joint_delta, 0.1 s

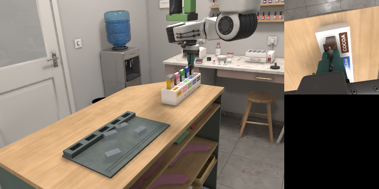R joints 6 81 84 52 -79 -89 14, 843 -367 158, 0 0 -100, -95 -32 0, 10. Torso joints 529. Base. Camera -157 830 531, 74 -58 -35, -63 -77 -6

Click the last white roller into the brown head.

R498500498504501495498490 T499 B500500500
